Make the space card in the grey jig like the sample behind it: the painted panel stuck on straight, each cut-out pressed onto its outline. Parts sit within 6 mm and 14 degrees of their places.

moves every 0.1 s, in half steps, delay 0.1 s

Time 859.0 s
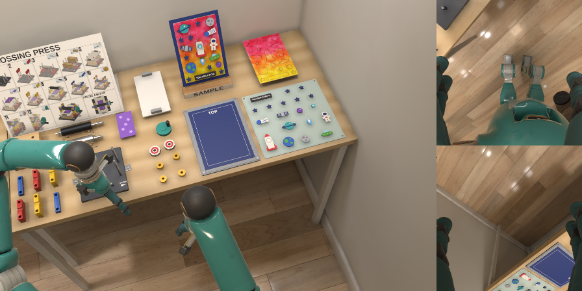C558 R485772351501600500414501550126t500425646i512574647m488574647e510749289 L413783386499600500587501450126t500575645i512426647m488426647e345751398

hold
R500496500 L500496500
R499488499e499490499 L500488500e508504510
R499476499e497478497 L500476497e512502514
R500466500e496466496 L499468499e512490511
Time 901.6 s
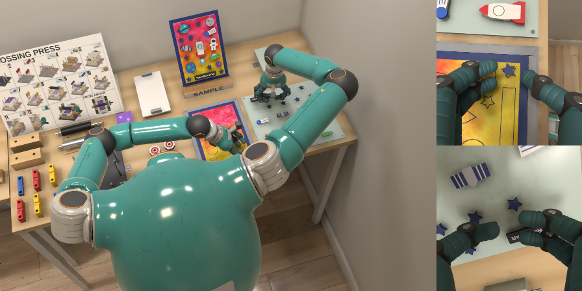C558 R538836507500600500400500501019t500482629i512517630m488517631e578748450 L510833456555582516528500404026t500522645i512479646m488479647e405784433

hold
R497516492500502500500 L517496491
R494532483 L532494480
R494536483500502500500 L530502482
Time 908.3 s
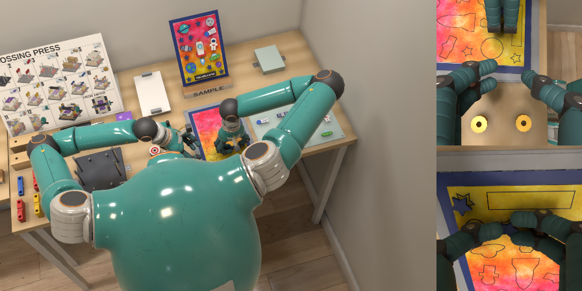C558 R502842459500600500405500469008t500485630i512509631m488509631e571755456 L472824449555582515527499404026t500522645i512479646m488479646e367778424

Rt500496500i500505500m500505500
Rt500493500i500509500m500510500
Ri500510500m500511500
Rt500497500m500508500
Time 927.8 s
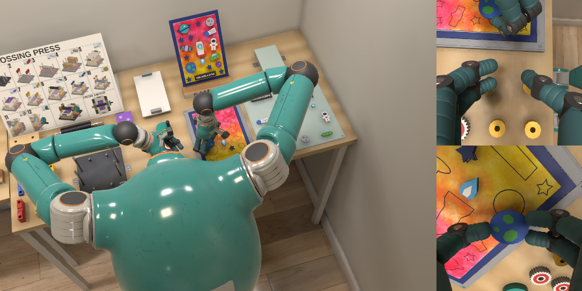C558 R482835460500600500452500412033t500473629i512523630m488523630e554755466 L458825447555582516528500404026t500522645i512479646m488478646e354776414

R508520494
R507520495500498500500
R508520497
R507518495
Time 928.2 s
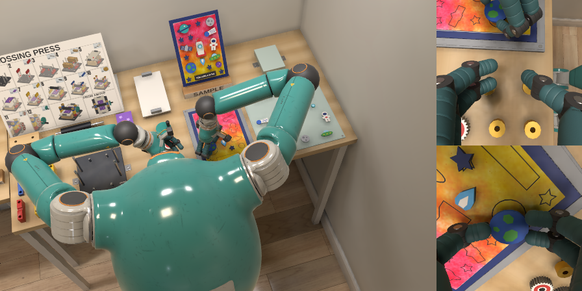C558 R484840459500600500452500412033t500473629i512523630m488523630e555757465 L458825447555582516528500404026t500522645i512479646m488478646e354776414

R506514497
R501510499
hold
R500502500
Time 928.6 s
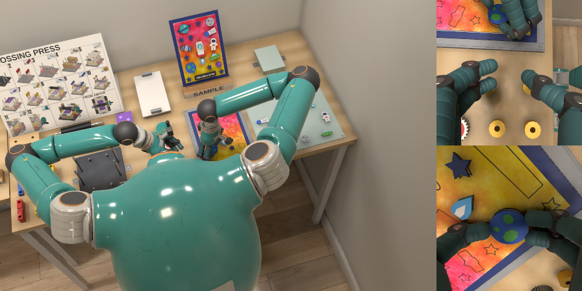C558 R485842459500600500452500412033t500473629i512523630m488523630e556759465 L458825447555582516528500404026t500522645i512479646m488478646e354776414

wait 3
Rt500502500i500499500m500499500
Rt500500499i500499500m500499500
Rt500498500i500502500m500502500
Rt500497500i500503500m500503500
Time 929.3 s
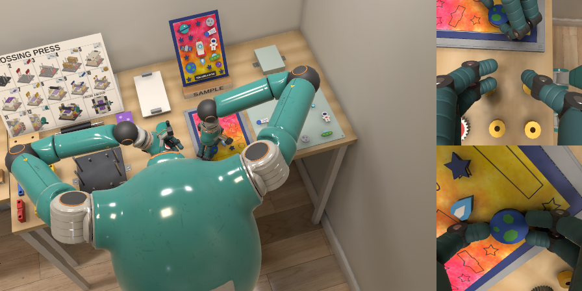C558 R485842459500600500452500412035t500472630i512524631m488524631e556759465 L458825447555582516528500404026t500522645i512479646m488478646e354776414

Rt500496501i500504500m500504500
Rt500495500i500506500m500506500
Rt500497500
hold
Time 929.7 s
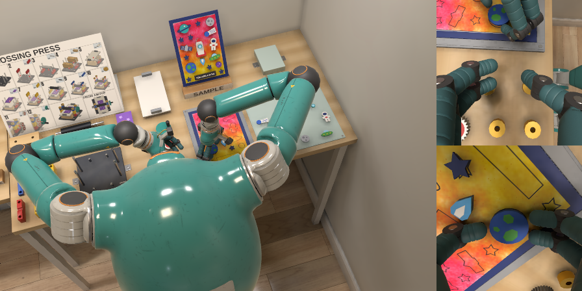C558 R485842459500600500452500412044t500468630i512528631m488528631e556759465 L458825447555582516528500404026t500522645i512479646m488478646e354776414

R500494500
R500482500t500501500
R504470504500504500500
R513460509500512500500
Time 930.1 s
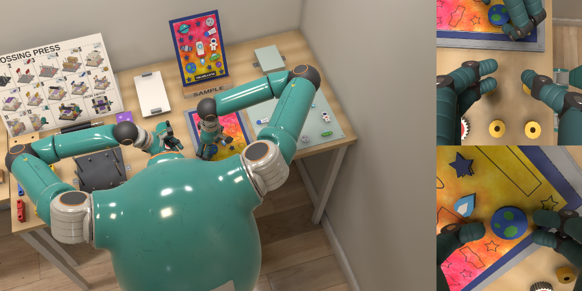C558 R485840459500600500452500412046t500467630i512531631m488531631e556758465 L458825447555582516528500404026t500522645i512479646m488478646e354776414

R532460524500522500500
R557468544500530500500
R574482559499536499500e561464466
R581492563499536499500e558468463
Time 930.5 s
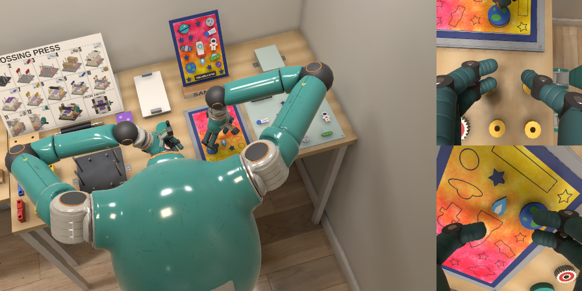C558 R494832466500600500437500422046t500468630i512531631m488531631e564752461 L458825447555582516528500404026t500522645i512479646m488478646e354776414

R581498563500536500500
R582500564501536499500
R581500565501536499500
R581500563500536500500
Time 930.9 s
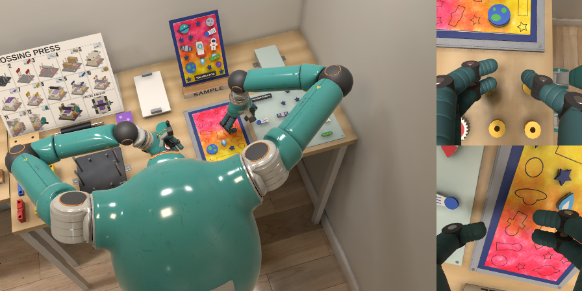C558 R511832480500600500419500442046t500468630i512531631m488531631e575746453 L458825447555582516528500404026t500522645i512479646m488478646e354776414

R581500563500536500500 L509502505
R581502563501538499500 L525508512
R581504563501538499500 L543516521
R581506563500536500500 L559522530
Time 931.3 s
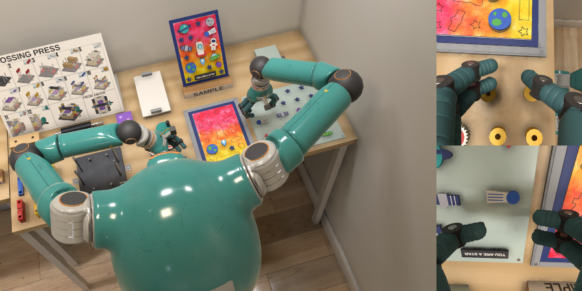C558 R528832493500600499406500467046t500468630i512531631m488531631e580745448 L461826448555582516528500404026t500522645i512479646m488478646e356777416

R581510563500536500500e503500497 L570524536
R579512561501536499500e497504503 L571524538
R569510555503532500500e495508506 L562522532
R553508540500524500500 L546516523
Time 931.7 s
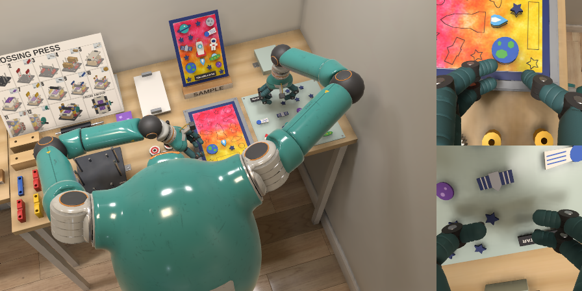C558 R545834507500600499400500493046t500468630i512531631m488531631e581745447 L476831456555582516527500404026t500522645i512479646m488478646e370782424

R532506524501514499500 L528510514
R512504508
hold
R500498500500500500500
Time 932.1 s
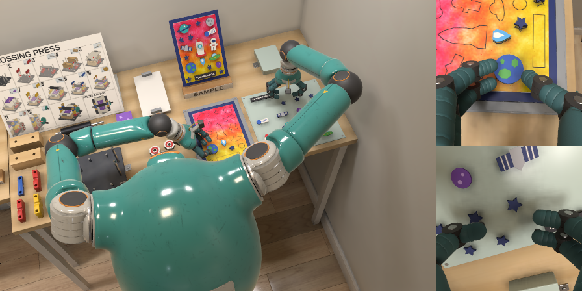C558 R551835511500600500400500502046t500468630i512531631m488531631e580747448 L481833459555582516528500404026t500522645i512479646m488478646e377783427

L500500500
hold
R499504499t500499500i500501500m500501500
R497508497
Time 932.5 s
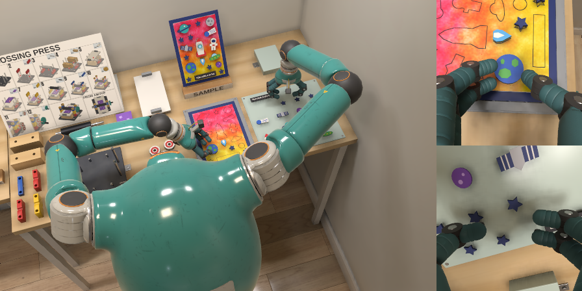C558 R551835511500600500400500502046t500468630i512531631m488531631e580747448 L481833459555582516528500404026t500522645i512479646m488478646e377783427

R498510496
R498512496
R498512496
R497512494
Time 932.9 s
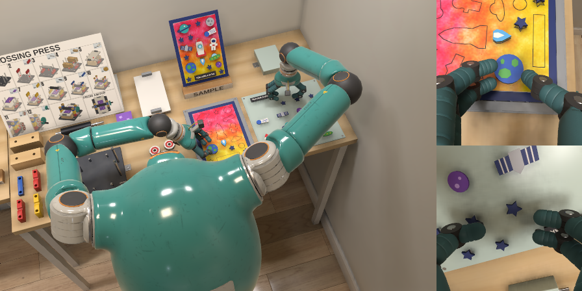C558 R551838510500600500400500502047t500467630i512531631m488532631e580748448 L481833459555582516528500404026t500522645i512479646m488478646e377783427

R498512493500502500500
R500512494
R501510496 L510498495
R498510496 L528492485
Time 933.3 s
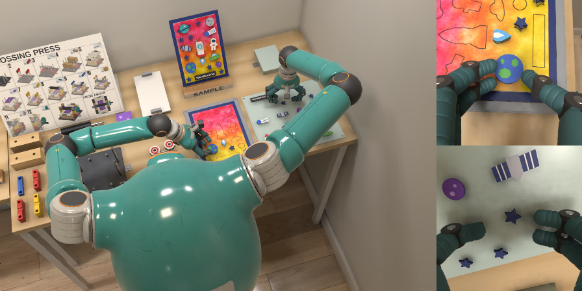C558 R550840509500600500400500503048t500467630i512532631m488532631e580749448 L481833458555582516528500404026t500522645i512479646m488478646e377783427

R498512496 L533496481
R498512496 L525508487
R498512496 L511518494
R500514497 L503516497
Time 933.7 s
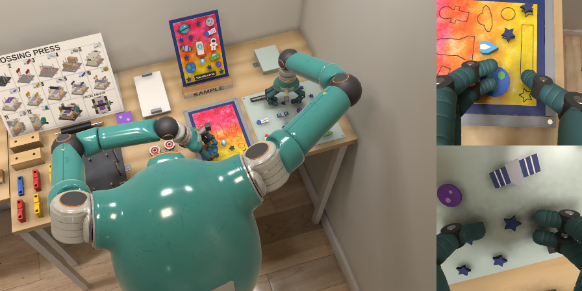C558 R550843508500600500400500503048t500467630i512532631m488532631e580750448 L486834455555582516528500404026t500522645i512479646m488478646e381784428

R501514499 L500514500
R500510500 L500518500
L500518497
L498518496m500499502
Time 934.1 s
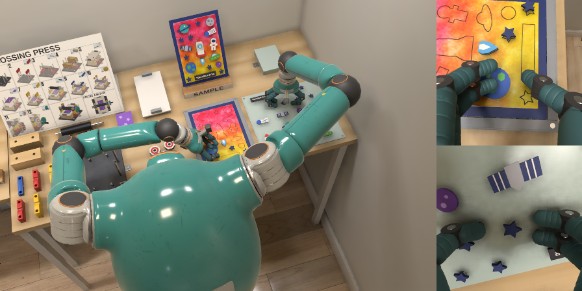C558 R550844508500600500400500503047t500467630i512531630m488531630e580751448 L487835456556581517528501404025t500522645i512479646m488480645e382786427

hold
Lm500499503
Ri500501501 Lm500498503
Rt500504500i500496501m500496501
Lm500498503
R501504501i500495500m500495500 Lm500498504
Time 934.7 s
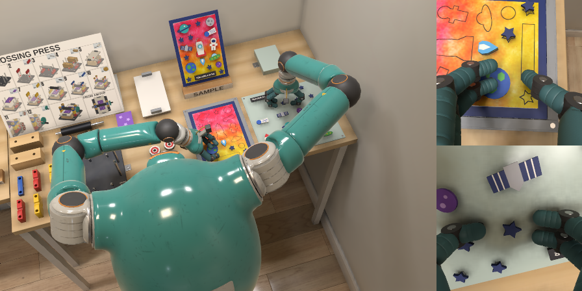C558 R550845508500600500400500503045t500469630i512530630m488530630e580751448 L487835456556581518528502404025t500522645i512479646m488480645e382786427

Rt500505500i500495500m500495500 Lm500497504
Rt500505500i500495500m500495500 L500518497
R501504501m500495500
Ri500496500m500496500 Lm500496503
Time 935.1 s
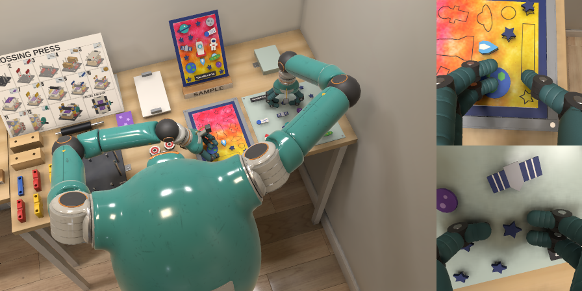C558 R550845508500600500400500503034t500474629i512524630m488524630e580751448 L486835456555581518528502404025t500522645i512479646m488480646e381786427

Rt500502501i500496501m500496501
Rt500503501i500496501m500496501 Lm500495503
Ri500496501m500496501
Rt500504500i500495500m500495500
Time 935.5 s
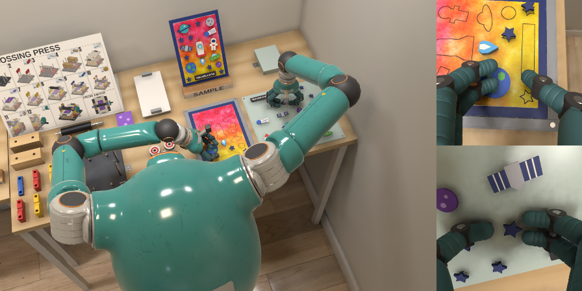C558 R550845508500600500400500503027t500476630i512520630m488520630e580751449 L486835456555581518528502404025t500522645i512479646m488480646e381786427

Rt500504500i500495500m500495500 Lm500494503
Rt500504500i500495500m500495500
Rt500504500i500496500m500495500
Rt500504500i500496500m500495500 Lm500494503
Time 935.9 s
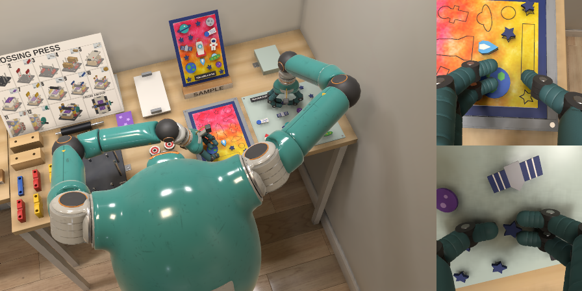C558 R550845508500600500400500503017t500481629i512515630m488514630e580751449 L486835456555581518528502404025t500522645i512479646m488480646e381786427

Rt500504500i500496500m500495500 Lm500493503
Rt500504500i500496500m500501500
Rt500504500i500496500
Rt500504501i500496501
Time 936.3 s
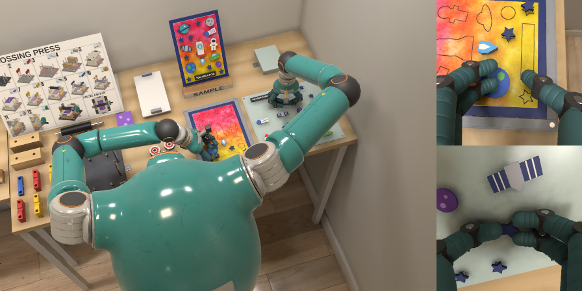C558 R550845508500600500400500503009t500485629i512510630m488511630e580751449 L486835456555581518528502404026t500522645i512479646m488480646e381786427

Rt500500499i500500501m500498500
Rt500501498i500499499m500496499
Rt500502498i500498498m500495499 Lm500493503
Ri500497499m500496499
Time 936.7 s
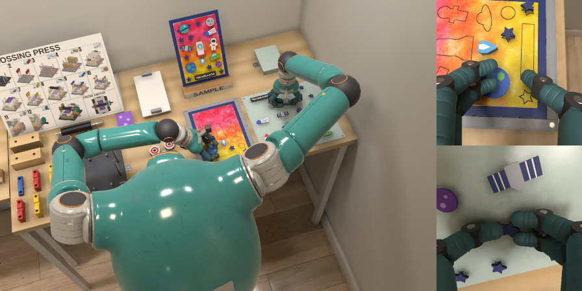C558 R550845508500600500400500503007t500486629i512510630m488510630e580751449 L486835456555581518528502404026t500522645i512479646m488479646e382786427

Rt500503499 Lm500492504
hold
Rt500504499
hold
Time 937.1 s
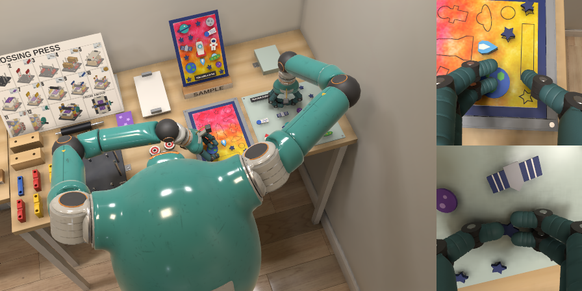C558 R550845508500600500400500503006t500486629i512509630m488509630e580751449 L486835455555581518528502404026t500522645i512479646m488479646e381786427

R501500501 L500514500
R501494501 L500502500m500491503
R501488501 L500490500
R499482501 L501480501
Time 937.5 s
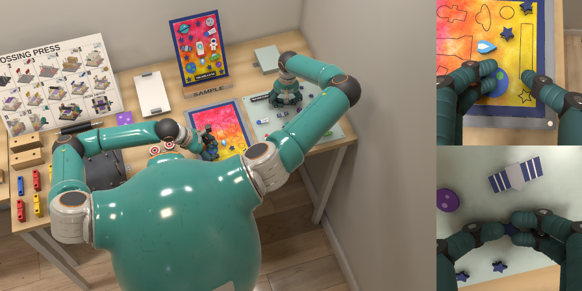C558 R550844508500600500400500503006t500487629i512510631m488509630e580751448 L486834455555582517528501404027t500522645i512479646m488476648e381785428

R499484499 L500480500m500501499
L499490499m500506498
Lm500507497
hold
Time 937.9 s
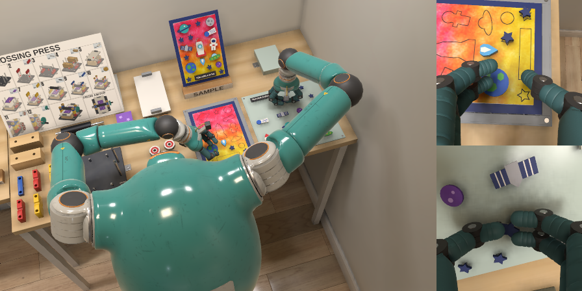C558 R550841508500600500400500503006t500487629i512510631m488509630e581749448 L486831455555582516528500404028t500522645i512479646m488475648e381783428

R500502500i500496498
R497490497 L488500495
R490468491 L467496486
R471456476t500502498i500497498 L439490477
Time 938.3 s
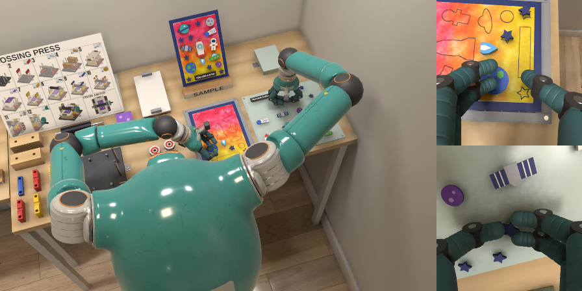C558 R550839507500600500400500503006t500487629i512509630m488509630e581749447 L485830455555582516528500404026t500522645i512479646m488478646e380783428

R447460454t500502499 L418486469
R429474438m500498500 L403484464
R422490432e500486500 L401482464
R419500429e493492507 L413484467
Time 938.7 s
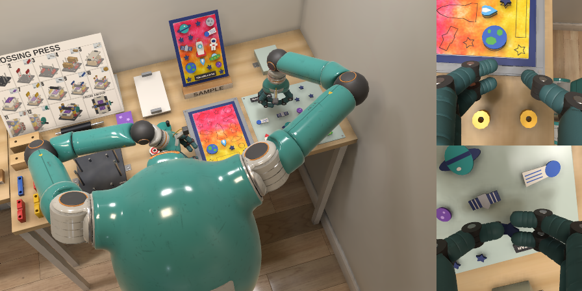C558 R538832497500600500400500503006t500486629i512509630m488509630e583744445 L467827448555582516528500404026t500522645i512479646m488478646e364780421

R419504429i500498499e489500512 L436490475
R420500430 L463492488
R419504429 L484500494
R419502432
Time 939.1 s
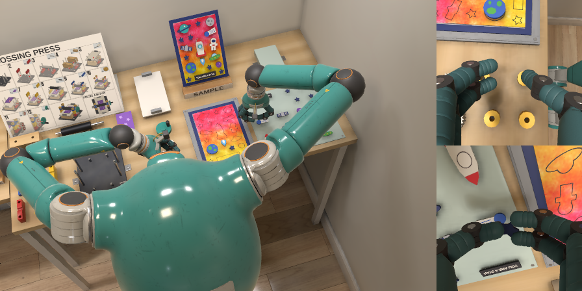C558 R520832481501600500400501503006t500486629i512509630m488509631e581743447 L454825443555582516528500404026t500522645i512479646m488478646e351775411

R419502432499502501500
R419504429
R419510429499500501500e450526541
R419512429e438530544
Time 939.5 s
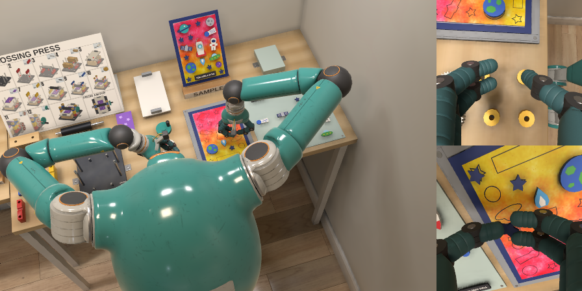C558 R503832466500600500400500503006t500486629i512509630m488509631e574748454 L454825443555582516528500404026t500522645i512479646m488478646e351775411

R420514430e430536544
R431514440
R447510454
R469506472
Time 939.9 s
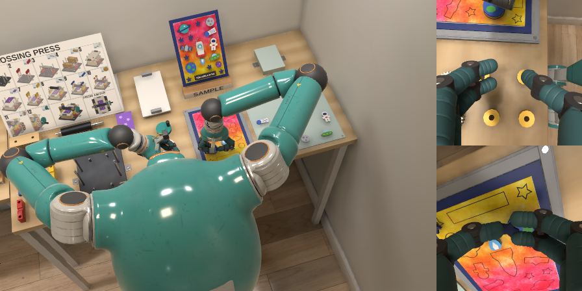C558 R487835453500600500400500503006t500486629i512509630m488509631e560755463 L454825443555582516528500404026t500522645i512479646m488478646e351775411

hold
hold
hold
R500500500
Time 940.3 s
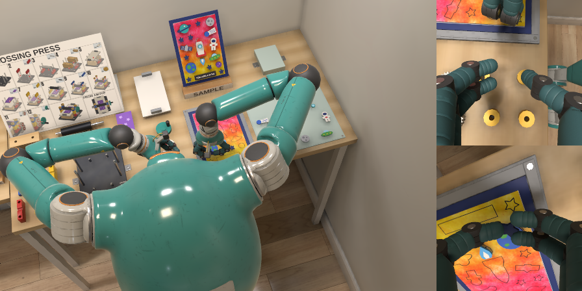C558 R485835450500600500400500503006t500486629i512509630m488509631e556757465 L454825443555582516528500404026t500522645i512479646m488478646e351775411

R499502499
R498508496500498500500
R500516492
R498518490500496500500
R497518489500496500500
